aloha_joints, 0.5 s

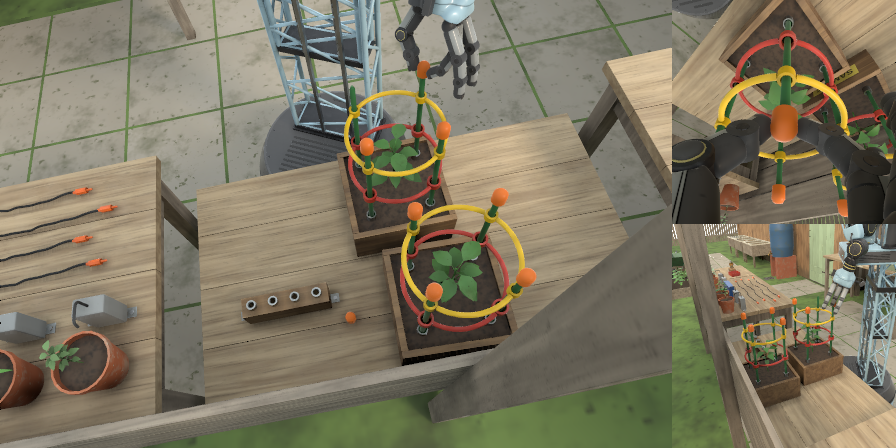R joints -51 40 31 137 -81 40 79, 233 392 444, 33 -9 -94, 24 97 -1, 18, tips 0 -22 175, 30 95 176, 0 19 177, -30 94 176. Torso joints 753. Base. Camera 903 534 1158, -36 -24 -90, -35 93 -11
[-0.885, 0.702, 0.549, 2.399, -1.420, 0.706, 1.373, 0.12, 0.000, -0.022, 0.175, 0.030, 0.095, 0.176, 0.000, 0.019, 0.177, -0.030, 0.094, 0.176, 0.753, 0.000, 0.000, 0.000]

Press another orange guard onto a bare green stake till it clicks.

[-0.901, 0.740, 0.526, 2.392, -1.473, 0.698, 1.423, 0.01, 0.000, 0.009, 0.160, 0.030, 0.096, 0.176, 0.000, -0.025, 0.152, -0.030, 0.095, 0.176, 0.752, 0.000, 0.000, 0.000]
